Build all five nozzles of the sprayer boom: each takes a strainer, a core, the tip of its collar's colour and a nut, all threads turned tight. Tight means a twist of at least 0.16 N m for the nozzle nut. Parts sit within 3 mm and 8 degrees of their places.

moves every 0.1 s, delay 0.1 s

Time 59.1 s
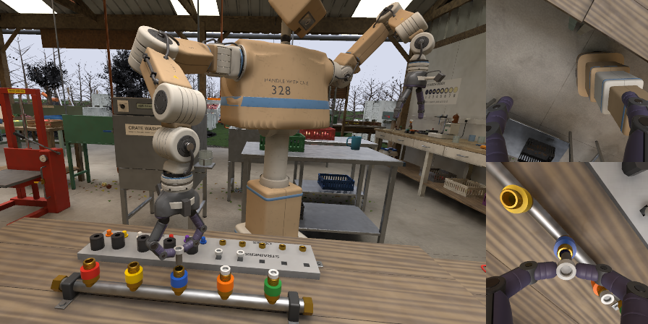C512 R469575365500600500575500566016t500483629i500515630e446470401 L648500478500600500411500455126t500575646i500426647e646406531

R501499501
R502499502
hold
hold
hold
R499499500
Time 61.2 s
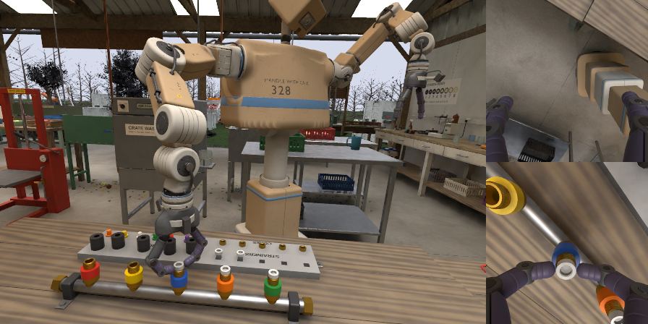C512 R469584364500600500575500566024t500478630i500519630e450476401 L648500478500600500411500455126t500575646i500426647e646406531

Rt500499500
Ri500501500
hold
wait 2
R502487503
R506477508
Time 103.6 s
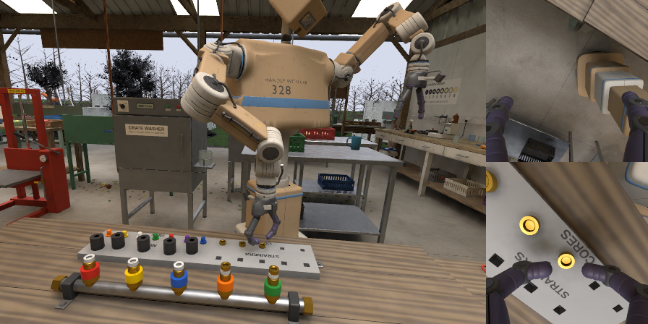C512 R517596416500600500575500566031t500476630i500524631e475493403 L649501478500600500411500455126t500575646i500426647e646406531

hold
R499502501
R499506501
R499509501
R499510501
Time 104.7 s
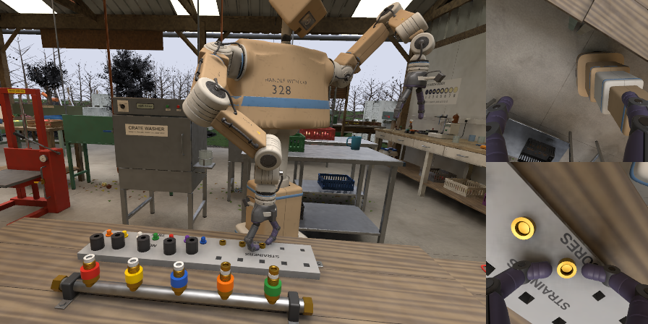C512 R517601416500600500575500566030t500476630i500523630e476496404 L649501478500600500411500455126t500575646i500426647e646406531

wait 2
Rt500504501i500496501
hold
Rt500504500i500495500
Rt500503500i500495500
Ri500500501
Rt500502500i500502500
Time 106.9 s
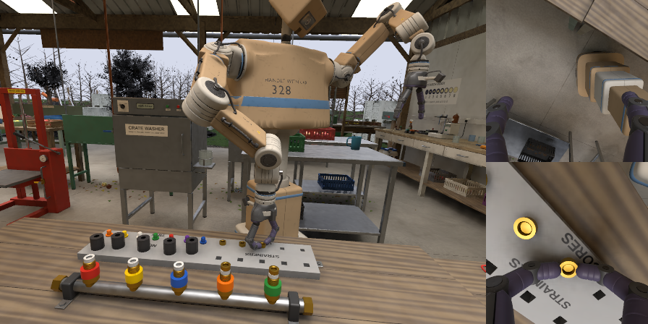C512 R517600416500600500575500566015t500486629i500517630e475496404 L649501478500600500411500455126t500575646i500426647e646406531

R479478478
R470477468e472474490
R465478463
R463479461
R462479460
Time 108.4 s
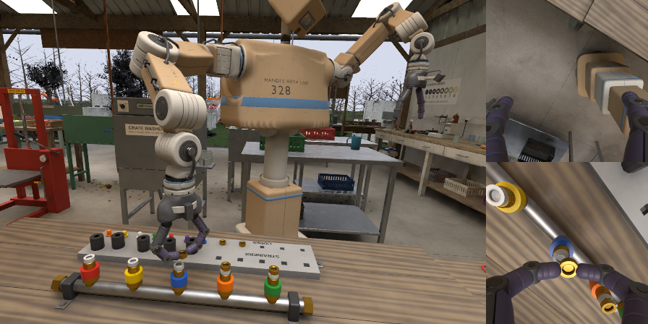C512 R469577364501600500575499566015t500486629i500517630e447473402 L648500478500600500411500455126t500575646i500426647e646406531

hold
hold
hold
hold
R501499502
hold
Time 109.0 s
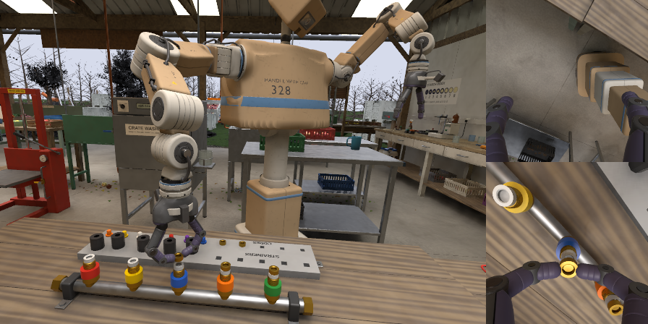C512 R468578363500600500575500566015t500486629i500517630e447473402 L648500478500600500411500455126t500575646i500426647e646406531

R501498502
R501498502
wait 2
R499500501
R499502501
R499503501
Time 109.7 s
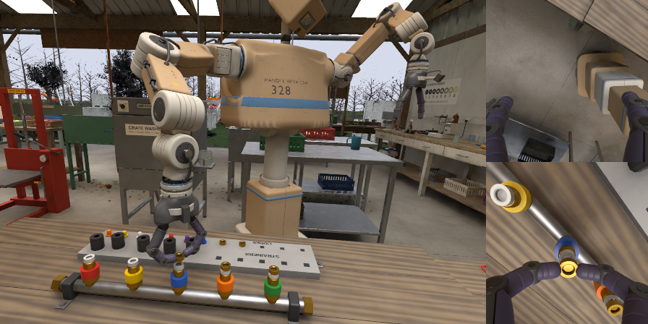C512 R468578364500600500575500566015t500486629i500517630e447473402 L648500478500600500411500455126t500575646i500426647e646406531

R500504501
R500504501
R500502502t500513492i500480489
R499500502t500504498i500493497
Rt500499500i500501500
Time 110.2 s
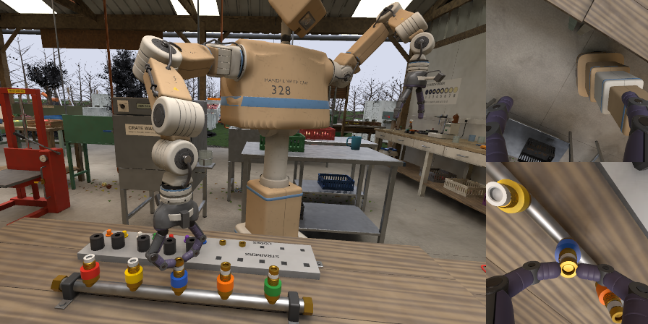C512 R468580364500600500575500566015t500486629i500517630e448475401 L648500478500600500411500455126t500575646i500426647e646406531

Rt500497500i500503500
Rt500495500i500505500
Rt500491501i500507500
Rt500493500i500504500
Rt500496500
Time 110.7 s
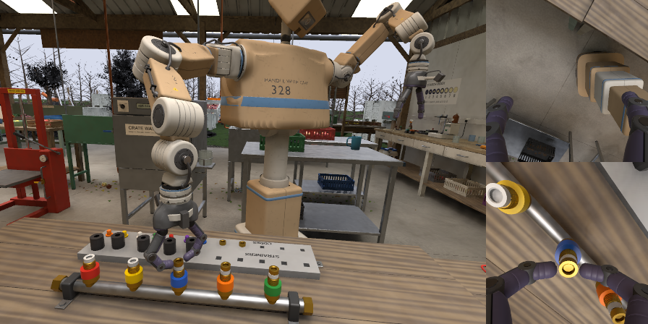C512 R468581364500600500575500566026t500480630i500522630e448475401 L648500478500600500411500455126t500575646i500426647e646406531

Ri500500501
hold
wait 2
R504490507
R508482514
R517485528
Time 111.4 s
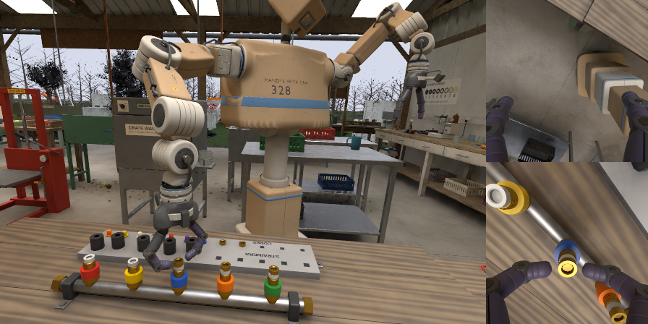C512 R469579364500600500575500566032t500475630i500524631e447474402 L648500478500600500411500455126t500575646i500426647e646406531

R524494541
R528503548
R529508550
R529513548
R529516548e518515496
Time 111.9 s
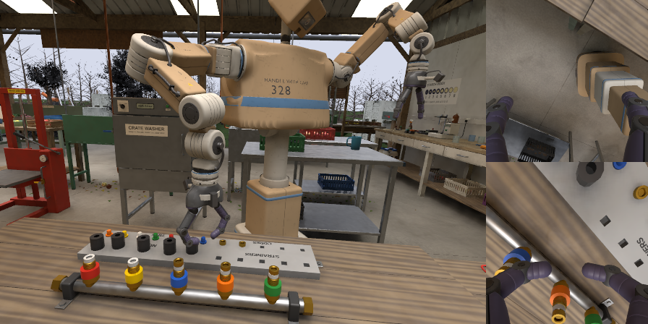C512 R481578384500600499575500566032t500475630i500524631e443474403 L648500478500600500411500455126t500575646i500426647e646406531

R528519547e523516495
R527520546
R527522546
R524523542
R518522532
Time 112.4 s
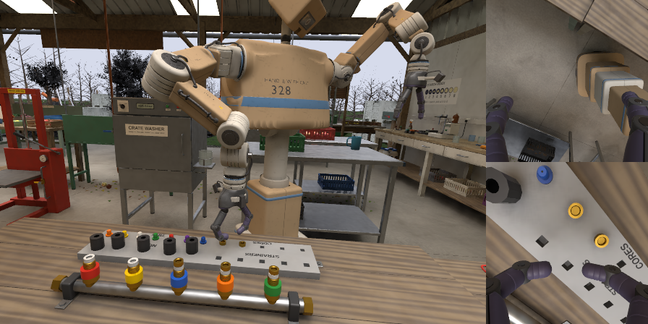C512 R496588407500600500575500566032t500475630i500524631e454484402 L648500478500600500411500455126t500575646i500426647e646406531

R511517520
R505509510500500500500
hold
hold
hold
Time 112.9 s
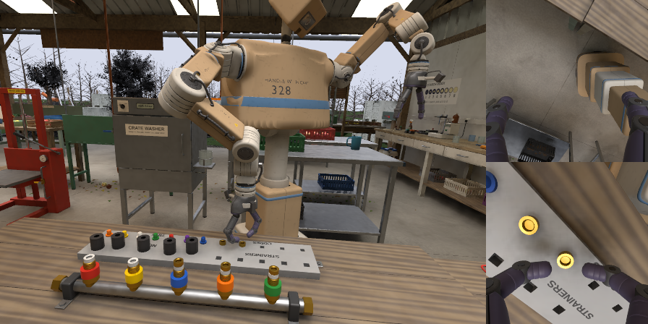C512 R502596417500600500575500566032t500475630i500524631e462492403 L649500478500600500411500455126t500575646i500426647e646406531

hold
R499499500
R498499499
hold
hold
hold
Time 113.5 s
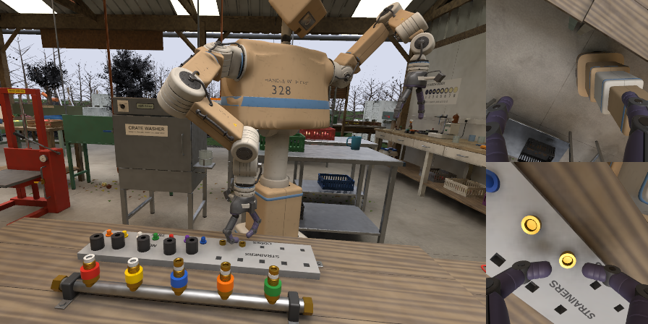C512 R502596417500600500575500566032t500475630i500524631e461491403 L648501478500600500411500455126t500575646i500426647e646406531

R500503501
R500506501
R499509501
R499510501
R499508501
R499505501
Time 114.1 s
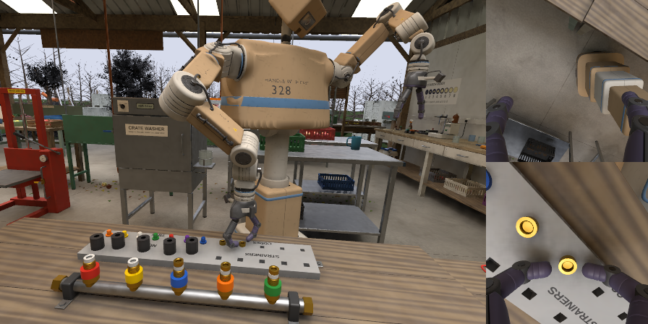C512 R502600417500600500575500566032t500475630i500524631e462494404 L649501478500600500411500455126t500575646i500426647e646406531

hold
hold
Rt500505500i500495500
hold
hold
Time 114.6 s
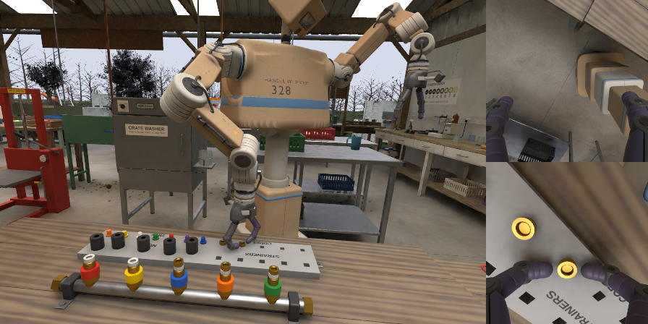C512 R502601417500600500575500566026t500478630i500521630e462494404 L649501478500600500411500455126t500575646i500426647e646406531

Rt500502501i500496501
Rt500502501i500496501
Rt500502501i500496501
Rt500503500i500495500
Rt500499500i500499500
Rt500506496i500490494
Rt500512492i500480487
Rt500517490i500475483
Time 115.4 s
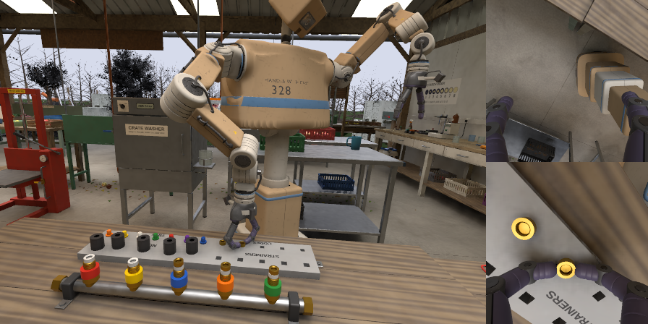C512 R502601417500600500575500566016t500482629i500515630e462494404 L649501478500600500411500455126t500575646i500426647e646406531

Rt500516491
Rt500517491i500474483
R499498501
R499496501
R498493500
R496488498
R488483490
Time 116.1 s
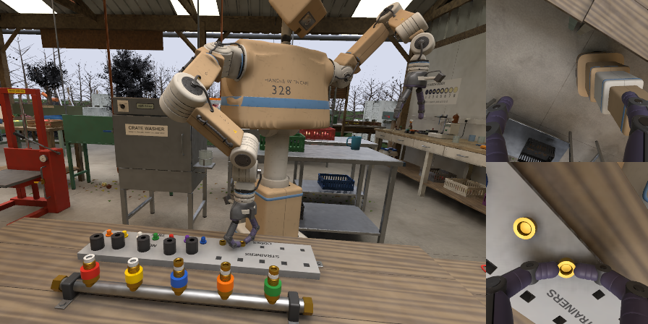C512 R502600417500600500575500566014t500484630i500515630e462494404 L649501478500600500411500455126t500575646i500426647e646406531

R480480482
R470479474e472474497
R464479469e468473500
R462480466
R461481465
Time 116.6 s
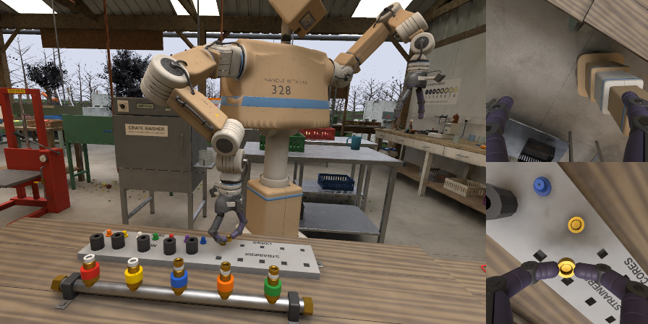C512 R490591406500600500575500566014t500484630i500515630e450483403 L648500478500600500411500455126t500575646i500426647e646406531

R461483466
R461484466
R461484465
R461485465
R460486465
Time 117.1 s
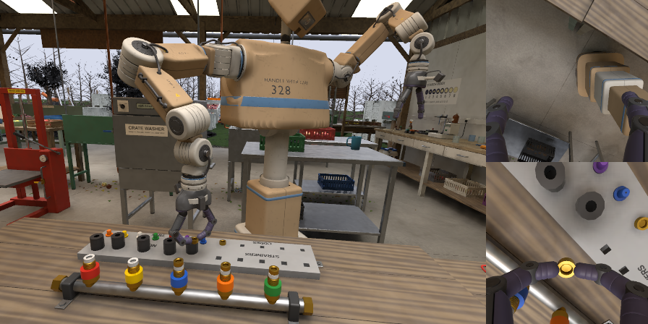C512 R469582388500600500575500566014t500484630i500515630e435474408 L648500478500600500411500455126t500575646i500426647e646406531

R461487465
R462489466
R464492468e508497494
R472497476
R481500483
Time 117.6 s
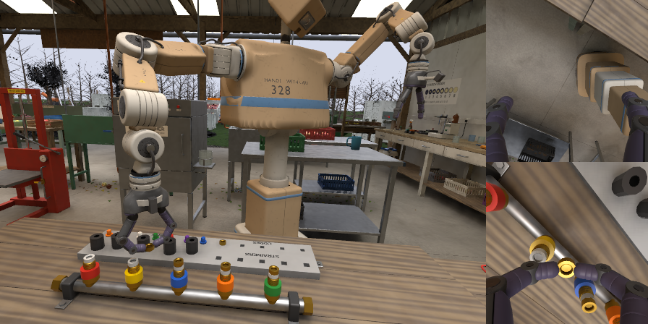C512 R449577370501600501575499566014t500484630i500515630e433471409 L648500478500600500411500455126t500575646i500426647e646406531

R490501492
hold
hold
hold
hold
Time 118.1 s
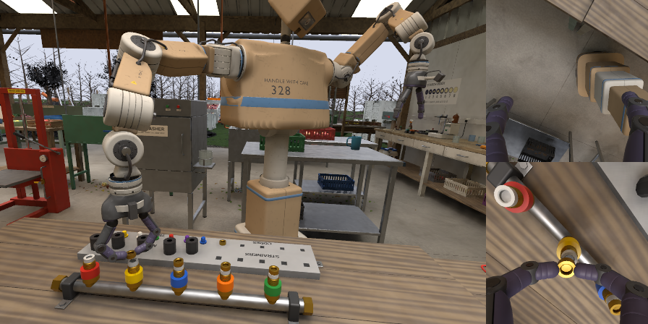C512 R443578365500600500575500566014t500484630i500515630e435472407 L648500478500600500411500455126t500575646i500426647e646406531

hold
R501498502
R502498503
hold
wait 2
R501500502
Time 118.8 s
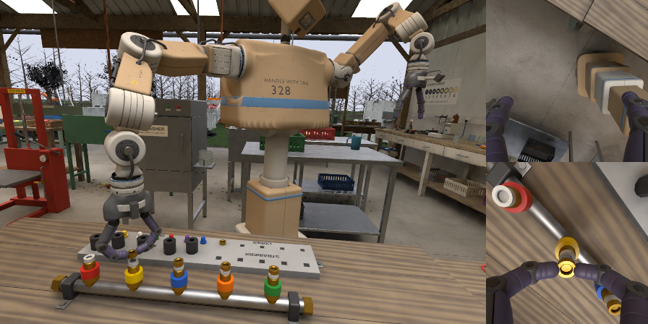C512 R444578365500600500575500566014t500484630i500515630e435472407 L648500478500600500411500455126t500575646i500426647e646406531

R501502502
R501503502
R500504502
R500504502
R500502501t500513492i500479487
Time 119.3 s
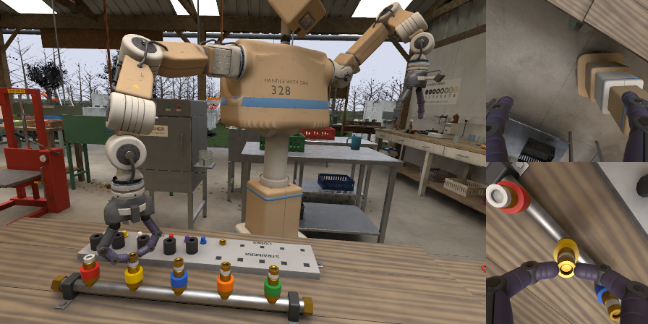C512 R444580366500600500575500566014t500484630i500515630e436473407 L648500478500600500411500455126t500575646i500426647e646406531

R500500501t500505497i500492496
R500499502t500499500i500501500
Rt500497500i500503500
Rt500495500i500505500
Rt500492500i500509500
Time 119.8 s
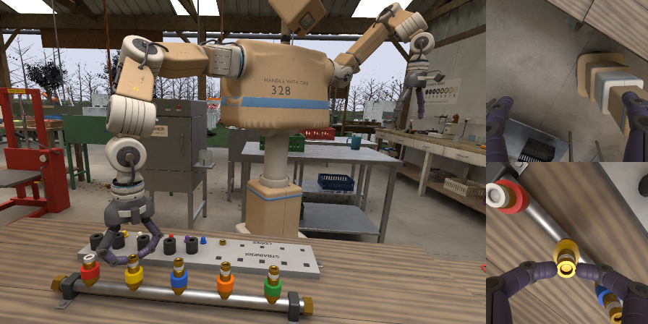C512 R444581366500600500575500566019t500481630i500517631e436474407 L648500478500600500411500455126t500575646i500426647e646406531

Rt500495500i500507500
Rt500498500i500504500
hold
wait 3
R503488504
R507479509
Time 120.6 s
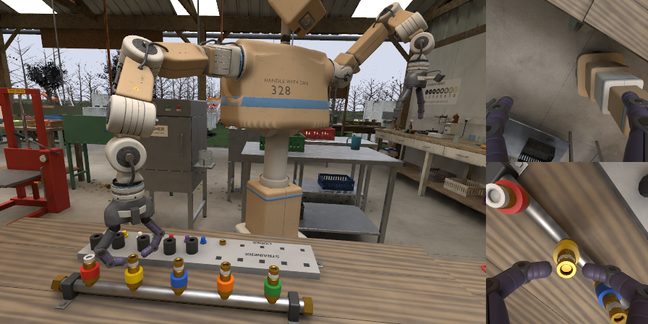C512 R444580366500600500575500566032t500476630i500524631e435473407 L648500478500600500411500455126t500575646i500426647e646406531

R516478521
R525484533
R531493540
R533502542
R534510543
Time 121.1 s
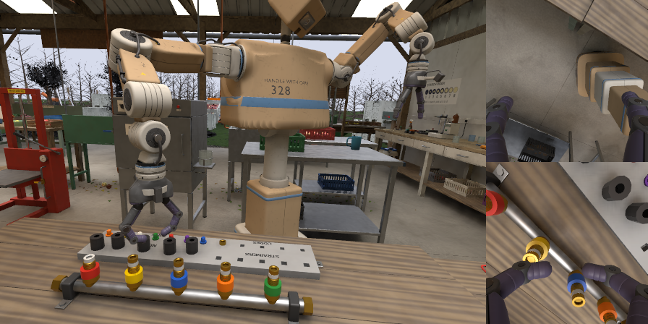C512 R455574379500600499575501566031t500476630i500524631e428469412 L648500478500600500411500455126t500575646i500426647e646406531

R534513542e510508494
R534517543e515510491
R531518541
R531520541
R531521540
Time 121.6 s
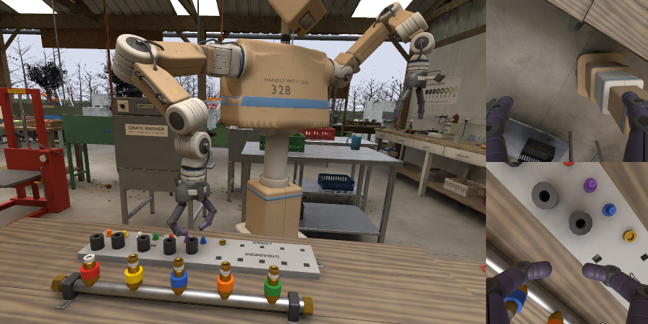C512 R473582400499600500575501566031t500476630i500524631e435476408 L648500478500600500411500455126t500575646i500426647e646406531

R529523538
R527524535
R520521526
R513517517
R506509509
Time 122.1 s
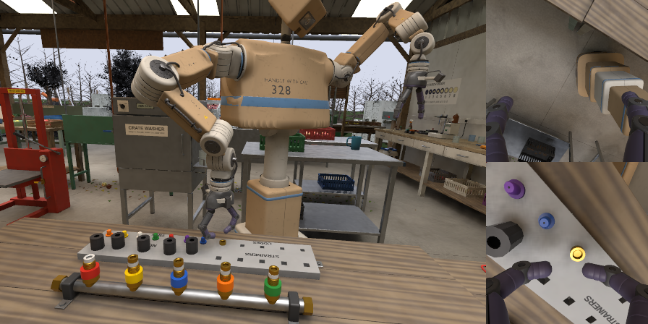C512 R485593416500600500575500566031t500476630i500524631e446486406 L648500478500600500411500455126t500575646i500426647e646406531

hold
R499499501
hold
Re504498498
R500502500
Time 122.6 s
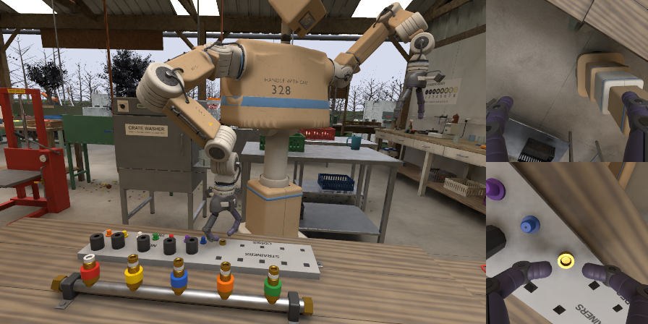C512 R487596418500600500575500566031t500476630i500524631e448489406 L648500478500600500411500455126t500575646i500426647e646406531

R500506500
R499510501
R499510501
R500508501
R499505501
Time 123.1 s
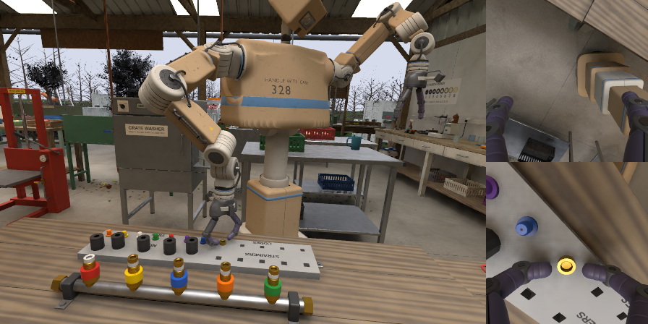C512 R487600418500600500575500566031t500476630i500524631e450491406 L648500478500600500411500455126t500575646i500426647e646406531

hold
hold
Rt500506501i500496501
hold
Rt500502500i500496500
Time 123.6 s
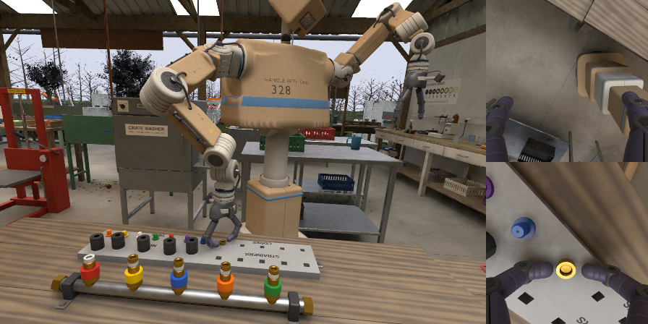C512 R487601418500600500575500566026t500479630i500522630e450491406 L648501478500600500411500455126t500575646i500426647e646406531

Rt500497500i500495500
Ri500495500
R499500500
Ri500496501
Ri500496501
Ri500496501
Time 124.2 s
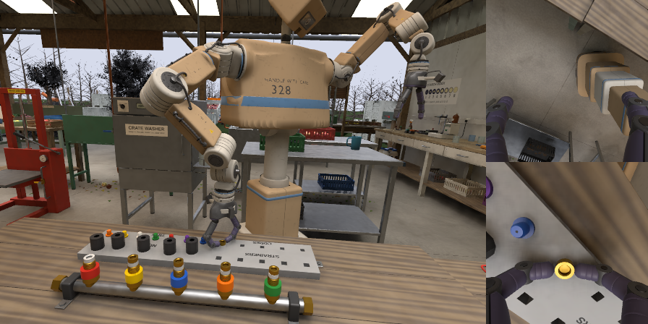C512 R487601418500600500575500566020t500478629i500515630e450491406 L649501478500600500411500455126t500575646i500426647e646406531

Rt500501500i500500501
Rt500508497i500491495
Rt500515493i500481488
Rt500518490i500475482
Rt500516491
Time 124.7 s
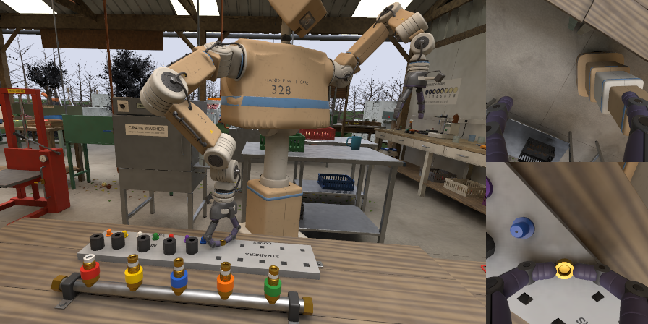C512 R487601418500600500575500566015t500481629i500513629e450491406 L649501478500600500411500455126t500575646i500426647e646406531

Rt500517491i500474482
R499498500
R499497500
R499492500
R498486499
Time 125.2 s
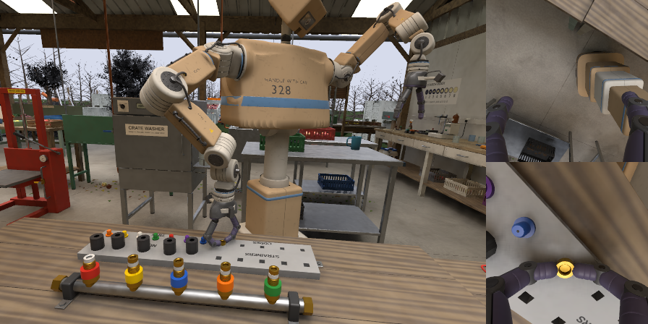C512 R487601418500600500575500566014t500482630i500513630e450491406 L649501478500600500411500455126t500575646i500426647e646406531

R493477496i500473480
R486472491
R476470483
R468471477
R462475473
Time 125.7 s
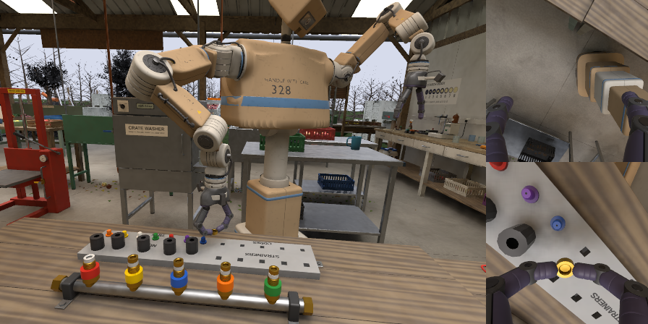C512 R478587411500600500575500566014t500482630i500513630e437479408 L648500478500600500411500455126t500575646i500426647e646406531

R459479470
R459483469
R458485468
R458488469
R458489469
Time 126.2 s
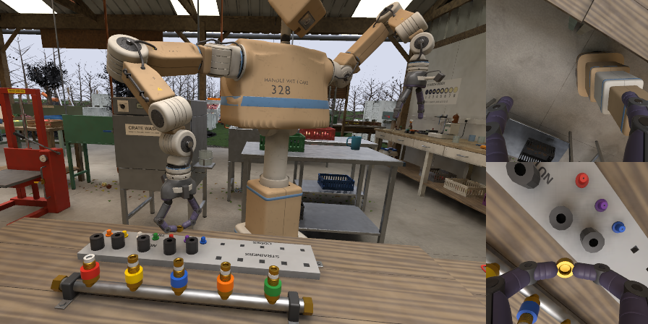C512 R458579396500600500575500566014t500482630i500513630e425472415 L648500478500600500411500455126t500575646i500426647e646406531

R458491469
R457492468e498494501
R457494467
R458495468
R458498470
